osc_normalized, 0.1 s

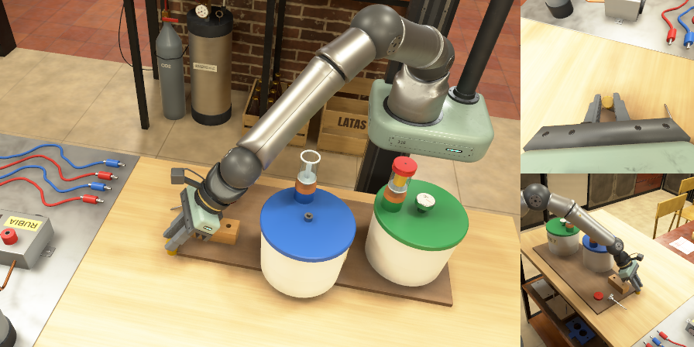R 618 -509 41, 26 -57 -78, -91 -42 0, 22. Base. Camera 1199 -260 803, -73 -10 -68, -18 98 6

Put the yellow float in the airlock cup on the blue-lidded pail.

[-0.007, 0.026, 0.071, 0.000, 0.002, 0.008, 0.66, 0.000, 0.000, 0.000]
